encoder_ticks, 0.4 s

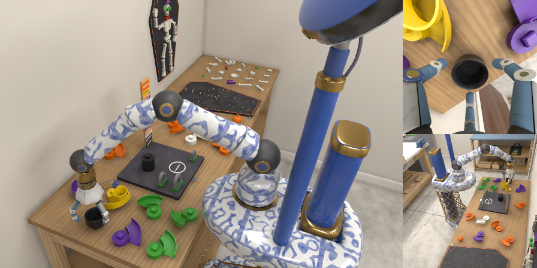R joints -12 59 20 74 -22 51 -69, 579 230 53, -1 0 -100, -28 96 0, 95, tips 0 -55 147, 47 27 146, -48 28 147. Torso joints 576. Base. Camera -30 819 999, 28 -75 -59, -93 -38 5
1913,2714,2281,2895,1793,2631,1266,95,0,-55,147,47,27,146,-48,28,147,576,0,0,2048

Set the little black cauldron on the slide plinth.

1909,2739,2274,2891,1787,2608,1270,83,0,-52,147,40,23,146,-42,25,147,576,0,0,2048
